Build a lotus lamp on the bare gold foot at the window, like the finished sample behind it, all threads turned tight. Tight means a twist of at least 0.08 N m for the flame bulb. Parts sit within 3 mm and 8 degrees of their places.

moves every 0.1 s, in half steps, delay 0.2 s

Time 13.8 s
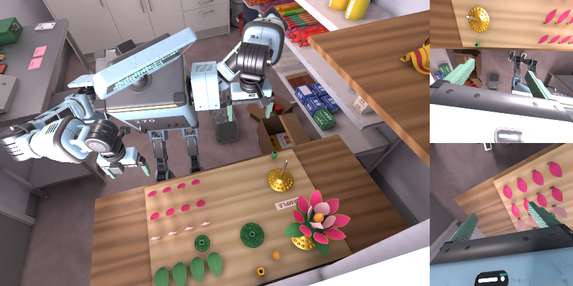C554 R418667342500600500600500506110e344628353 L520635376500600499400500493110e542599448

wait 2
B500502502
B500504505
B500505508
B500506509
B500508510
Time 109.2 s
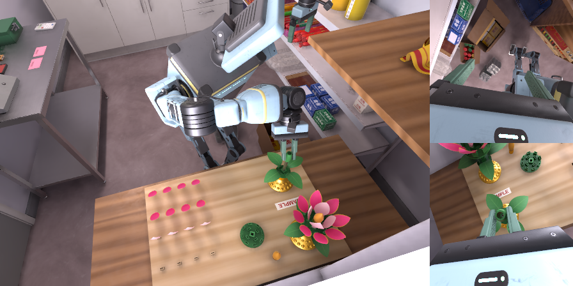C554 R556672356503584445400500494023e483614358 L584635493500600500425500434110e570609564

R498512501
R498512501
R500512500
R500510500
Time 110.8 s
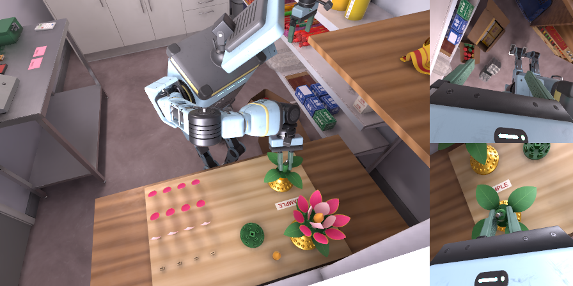C554 R556690356503583445400500494023e487622356 L584635493500600500425500434110e570609564

hold
R500502500503500500514
hold
R499502498500500500500
hold
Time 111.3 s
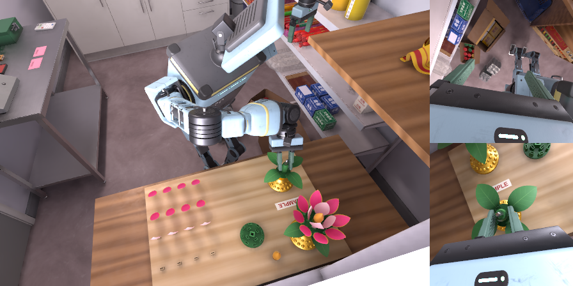C554 R556690356503584446400500494037e487622356 L584635493500600500425500434110e570609564

R500492503
R500478510
R503472497502500499500
R511474468504498499500
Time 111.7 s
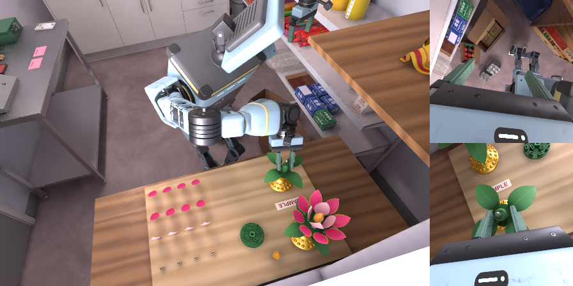C554 R556688357503584446400500494037e487621357 L584635493500600500425500434110e570609564

R510482433507498502540
R497496404508496501540
R474510398510496500540
R449518405510496500540
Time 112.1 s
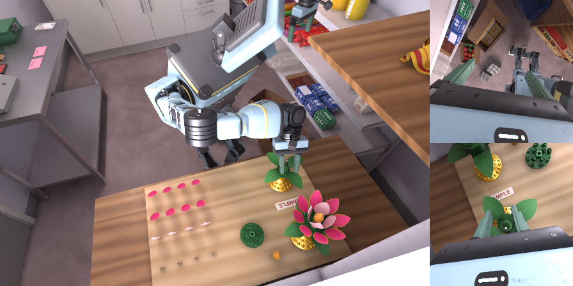C554 R557685344504586450400500492055e481623353 L584635493500600500425500434110e570609564

R431522414510496500528e417514461
R419526422510496502500
R414528425510498502500
R417534426511498501500
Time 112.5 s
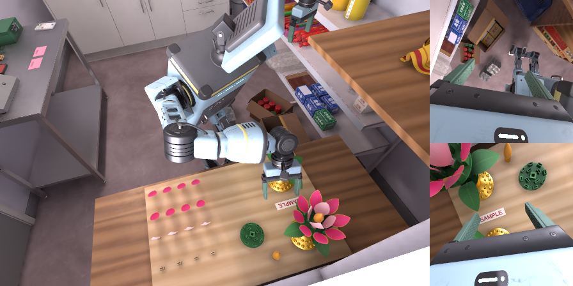C554 R542689324505590457401500489097e464627344 L584635493500600500425500434110e570609564

R425536427510496500500
R435538429508496501500
R452536441506498501500e462522492
R471532461504500502500
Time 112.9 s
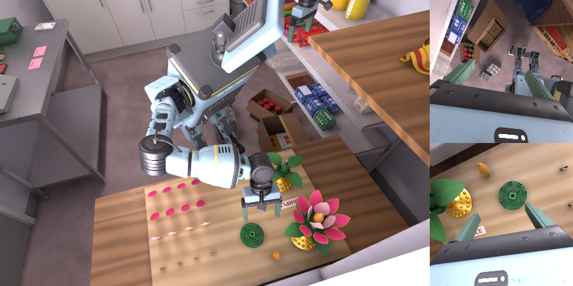C554 R526697308505593464401500486097e448634339 L584635493500600500425500434110e570609564

R486520480
R495510491
R499502496500500500500
R500500500
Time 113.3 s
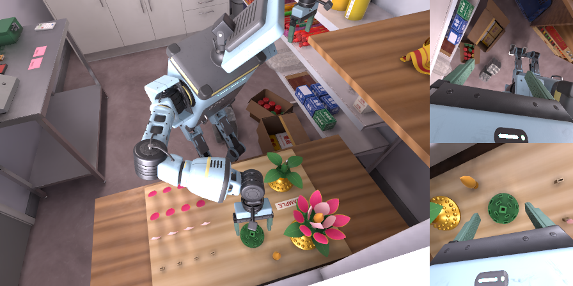C554 R521702302505594466401500486097e445637338 L584635493500600500425500434110e570609564

hold
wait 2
R500514500
R500528500502500499500
R500538500
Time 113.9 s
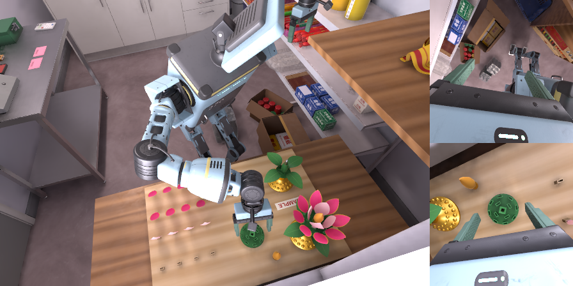C554 R521702302505594466401500486097e445637338 L584635493500600500425500434110e570609564

R499538498
R500536500
R500526500
R500516500
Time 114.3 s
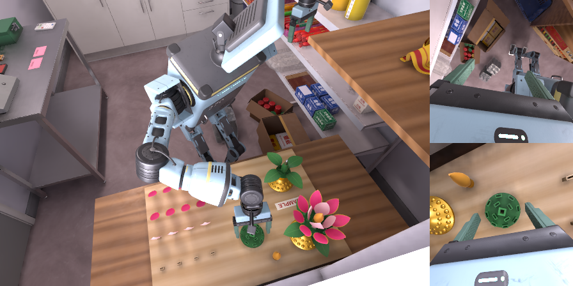C554 R521711302505594467401500486097e446641337 L584635493500600500425500434110e570609564

hold
hold
hold
R500500500500500500481
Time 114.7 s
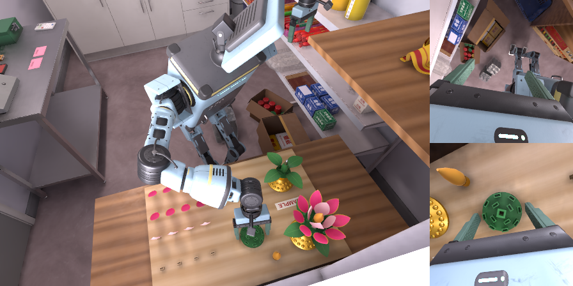C554 R521713302505594467401500486097e446642337 L584635493500600500425500434110e570609564

hold
hold
hold
hold
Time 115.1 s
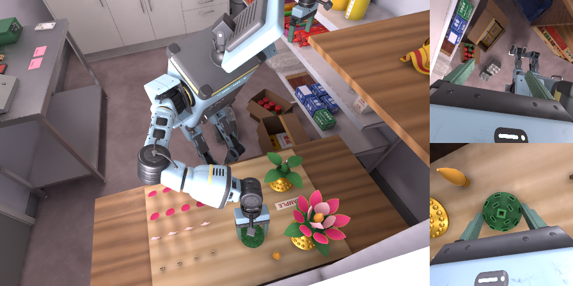C554 R521713302505594467401500486081e446642337 L584635493500600500425500434110e570609564

hold
R501484504
R503466510500496500500
R508452529500488500500e489472506
R515444554500480500500e491466508
R525434575500474500500e492464509
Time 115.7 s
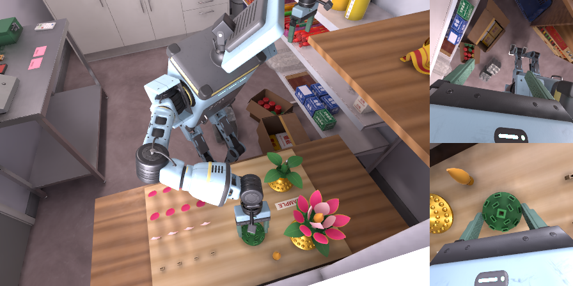C554 R522707305506594467402500482081e445639338 L584635493500600500425500434110e570609564

R529432587500468500500e500464510
R531432596500466500500e504462512
R529432597500466500500
R528434598500464503500
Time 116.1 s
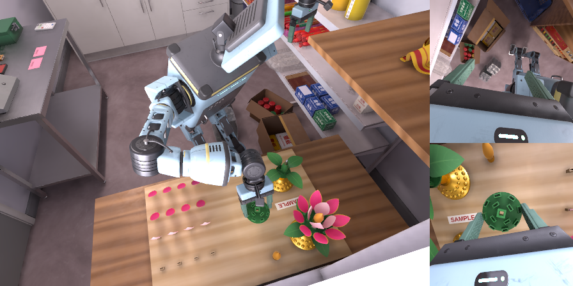C554 R528692324514594469408501460081e444630340 L584635493500600500425500434110e570609564

R531436599500464500500
R532440600500464500500
R530442601501464502500e528462519
R528448595501466502500e532462521
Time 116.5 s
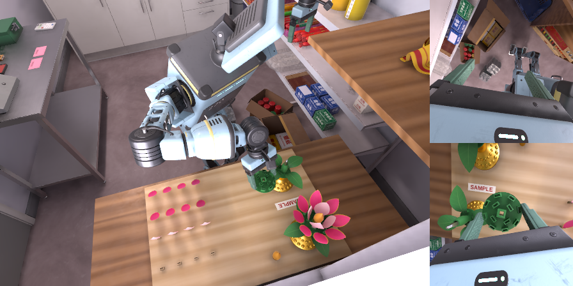C554 R535678346522594473423500437081e448623343 L584635493500600500425500434110e570609564

R526456587500470500500e529470517
R520474566500476500500e526482513
R514492543500484500500e518492506
R506498521502492499500e507498502
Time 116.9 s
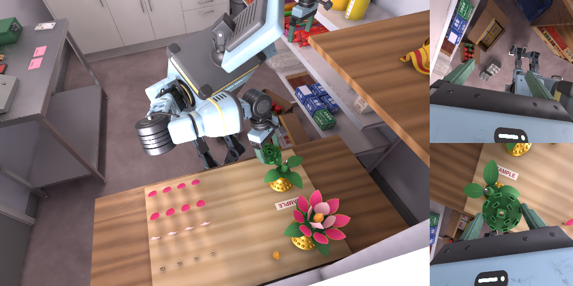C554 R541669365527594479439499421081e455616347 L584635493500600500425500434110e570609564

R502500506
hold
hold
hold
R518502488
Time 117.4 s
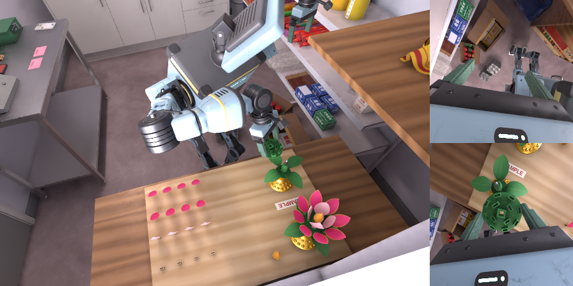C554 R542669367528594480442500418081e456616347 L584635493500600500425500434110e570609564

R538504474
R555506466503500500500
R560508462
R545516469
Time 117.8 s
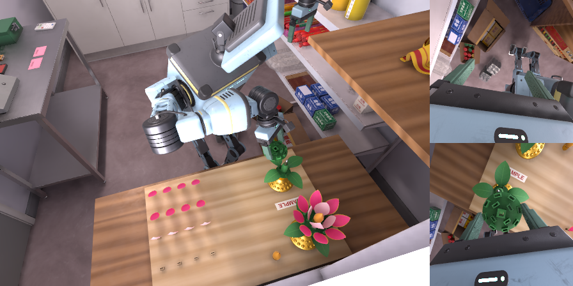C554 R549669363528594481442501419081e461618347 L584635493500600500425500434110e570609564

R529522479
R514516489
hold
hold
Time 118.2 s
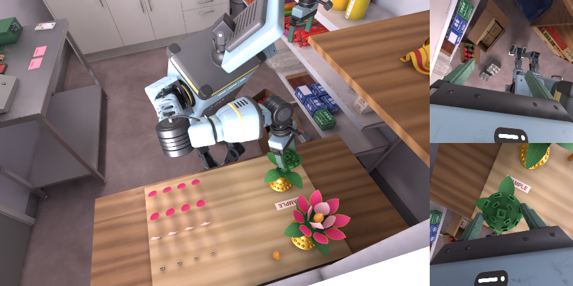C554 R556673358528594481442501419081e467621347 L584635493500600500425500434110e570609564

hold
R500500500
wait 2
R500502500
R501508502
R500512500
R498512501
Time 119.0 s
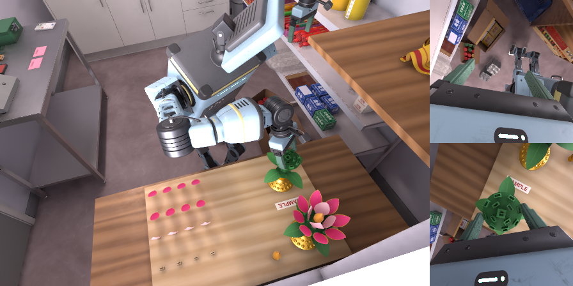C554 R556673358528594481442501419081e467621347 L584635493500600500425500434110e570609564

R498510501
R500510500e500500500
R500510500e500500500
R501510502
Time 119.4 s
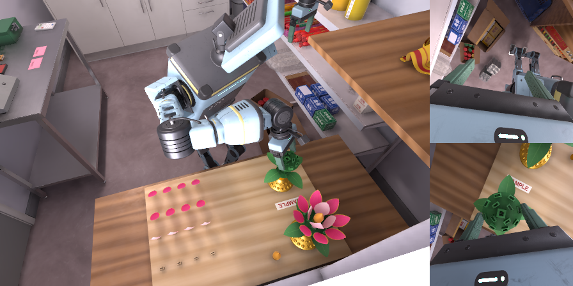C554 R556676358528594481442501419081e467622347 L584635493500600500425500434110e570609564

R500512500
R500512500
R500510500
R500510500
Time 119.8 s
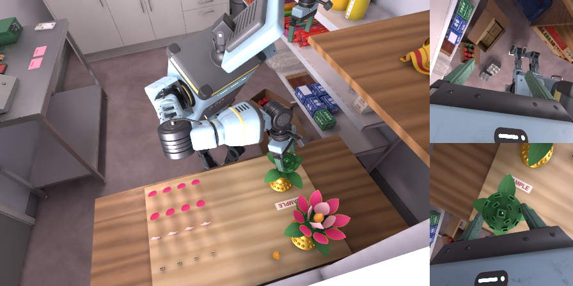C554 R556679358528594481442501419081e467623346 L584635493500600500425500434110e570609564

R500510500
R500508500
R500500500
hold
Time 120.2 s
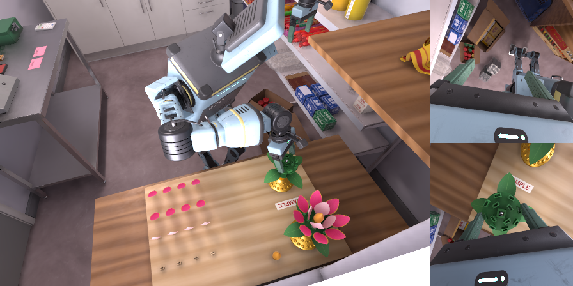C554 R556680358528594481442501419081e467624346 L584635493500600500425500434110e570609564

hold
hold
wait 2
R500500500500500500514
hold
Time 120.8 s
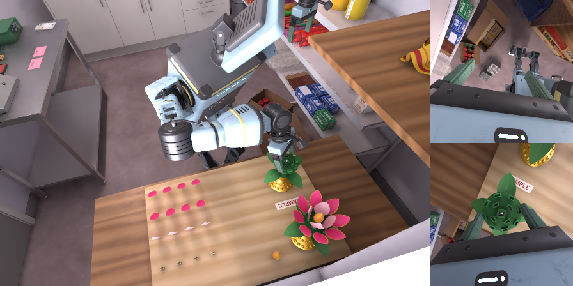C554 R556680358528594481442501419081e467624346 L584635493500600500425500434110e570609564

hold
hold
R498496501
R495482504
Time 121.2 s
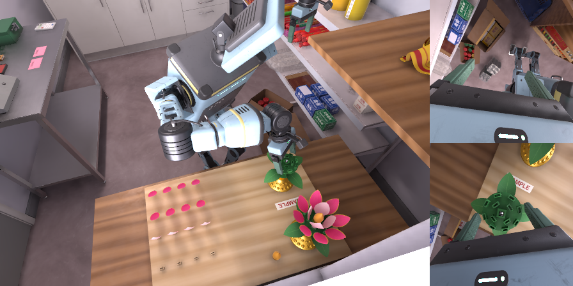C554 R556680358528594481442501419095e467624346 L584635493500600500425500434110e570609564

R493464501
R488448489
R484436467
R480430437499500498500
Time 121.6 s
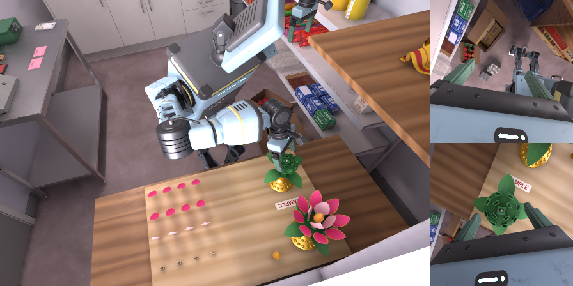C554 R554673357528594481442501419095e465621347 L584635493500600500425500434110e570609564

R477434411499500498460
R477446392499500498460
R480462385497500497460e477504493
R480478380497502497460e479508494
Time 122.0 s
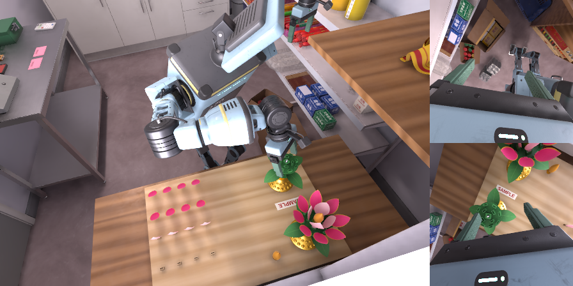C554 R550659339529594481442501418078e458620345 L584635493500600500425500434110e570609564

R479492378497502497500
R482510379496502498500
R483528383496502498500
R485550389497500497500
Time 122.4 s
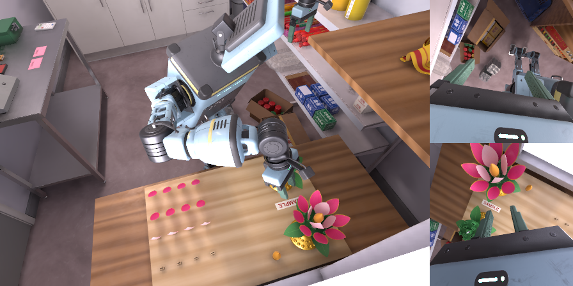C554 R545657312531593479441501419038e456624343 L584635493500600500425500434110e570609564

R487570400497500497500
R489590416496502498500
R494602438496502498500
R496608460
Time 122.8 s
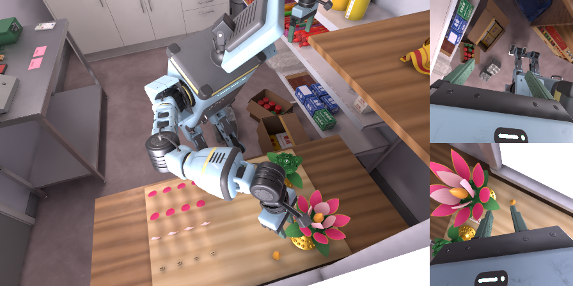C554 R541672290532592477441500419038e458634340 L584635493500600500425500434110e570609564

R497598477499500498500
R500574490e493528495
R500546497
R500520500
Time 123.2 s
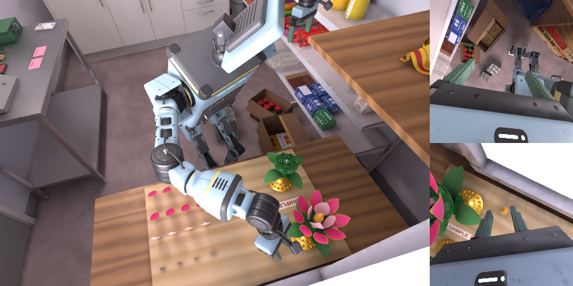C554 R541692284533591476441500419038e457643338 L584635493500600500425500434110e570609564

R500508500
hold
hold
hold
R500520500
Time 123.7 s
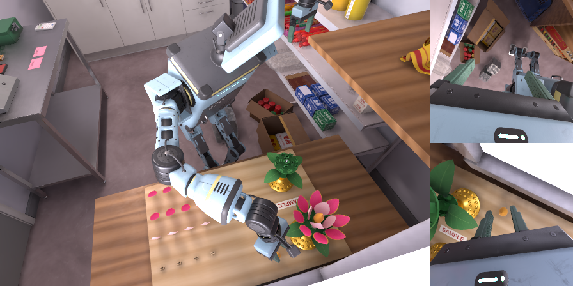C554 R541695284533591476441500419038e457644338 L584635493500600500425500434110e570609564

R500542500
R499552498
R500550497
R500546500
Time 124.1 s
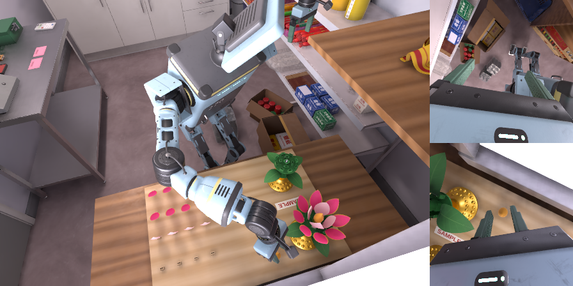C554 R541702284533591476441500419038e457648337 L584635493500600500425500434110e570609564

R501538502
R500522500
hold
hold
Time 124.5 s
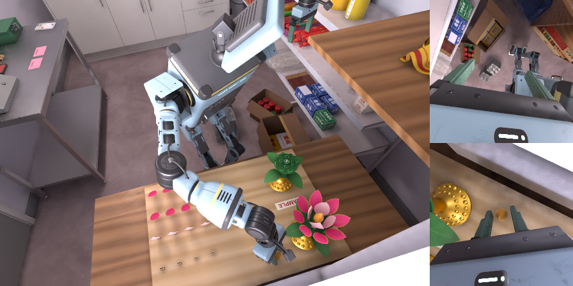C554 R541711284533591476441500419038e458651337 L584635493500600500425500434110e570609564

hold
R500500500500500500483
hold
hold
hold
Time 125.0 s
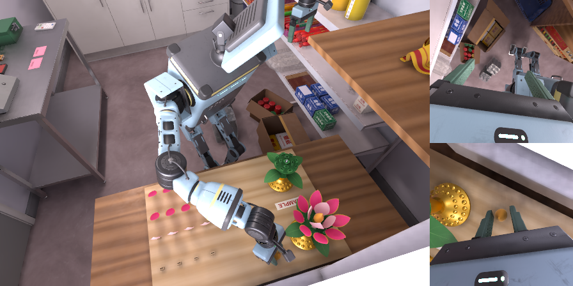C554 R541711284533591476441500419024e458651337 L584635493500600500425500434110e570609564

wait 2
R497484505500498500500
R490466513500494500500
R476452534500486500500
R462448561500476500500
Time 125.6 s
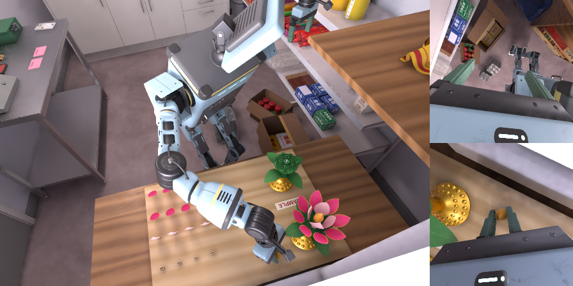C554 R540708284533591476442500419023e455650337 L584635493500600500425500434110e570609564

R463440584500470500500e420468500
R472434599500466500500e431466507
R494432610501462502500e459470507
R515434611501462502500e485470507
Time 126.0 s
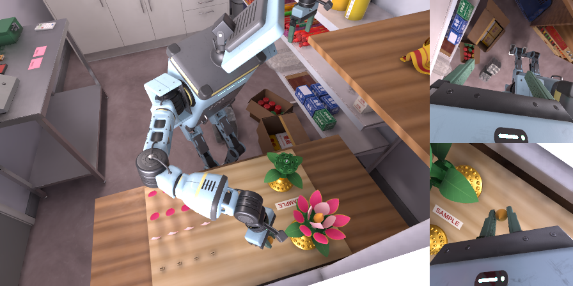C554 R533696299537591482458500409023e440643337 L583635493500600500425500434110e570609564

R532438610501462502500
R544438609503462500500
R545442607503462500500
R545442610500462500500
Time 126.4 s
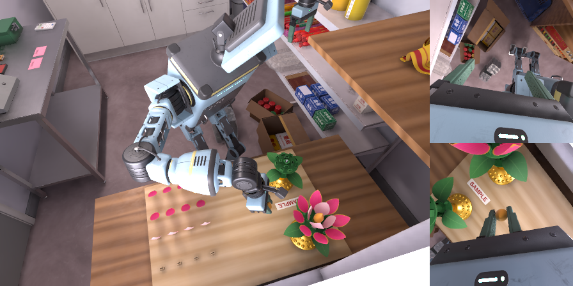C554 R538682323540591493485499401023e441637338 L584635493500600500425500434110e570609564

R540448607500464500500e542468510
R531456599500466500500
R517474576500474500500
R509490549502484499500
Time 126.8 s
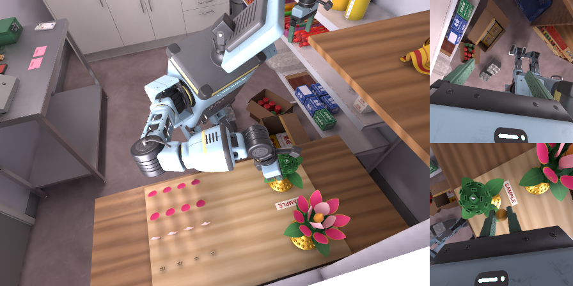C554 R547670347540591505513500401023e450630340 L584635493500600500425500434110e570609564

R504500525503492500500
R502500509
R501500502500500500500
R500500500
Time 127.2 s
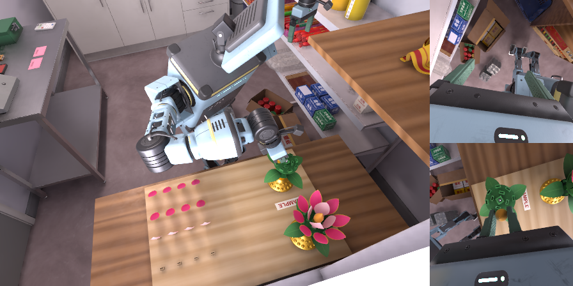C554 R549667356539591510524500403023e452630341 L584635493500600500425500434110e570609564

hold
hold
hold
R530506509
R555514514
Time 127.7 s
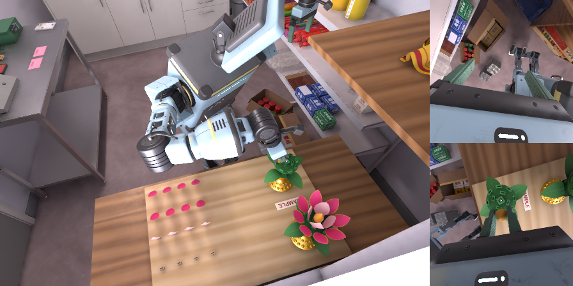C554 R549667356540591509523500403023e452630341 L584635493500600500425500434110e570609564

R543514512
R515508503
R500502500
R497502500
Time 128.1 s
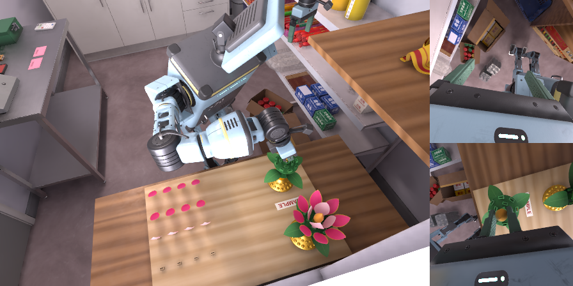C554 R557669358539591510524500403023e460630342 L584635493500600500425500434110e570609564

hold
hold
hold
hold
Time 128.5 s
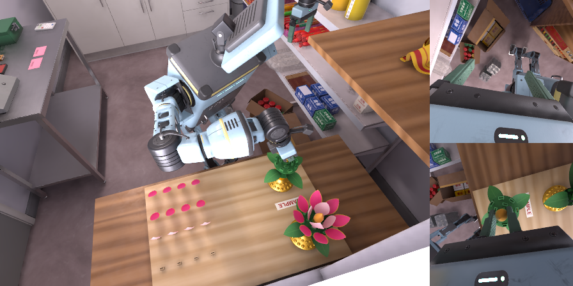C554 R557670358540591509523500403023e460630341 L584635493500600500425500434110e570609564

R500500500
R503502500
R503504500
R500506500
R500508500
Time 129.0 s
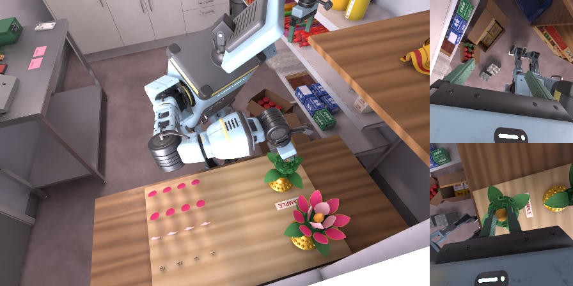C554 R557670358540591509523500403023e460631341 L584635493500600500425500434110e570609564

R500508500
R500508500
R500510500
R500500500
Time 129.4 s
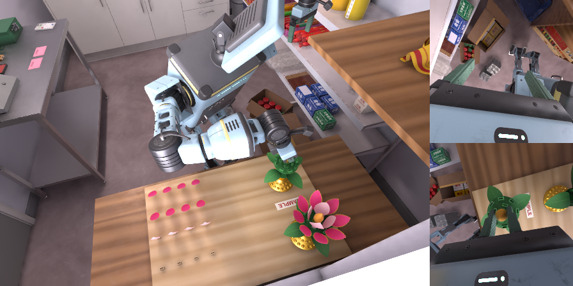C554 R557672358540591509523500403024e460631341 L584635493500600500425500434110e570609564

hold
hold
hold
hold
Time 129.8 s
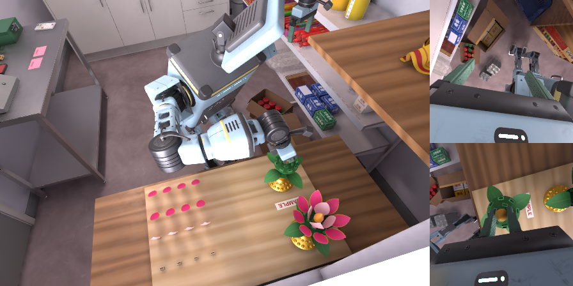C554 R557672358540591509523500403023e460631341 L584635493500600500425500434110e570609564

hold
R500500500500500500509
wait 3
R500500500500498500500
R500500500498468504500e516518497
R498500501495432509500
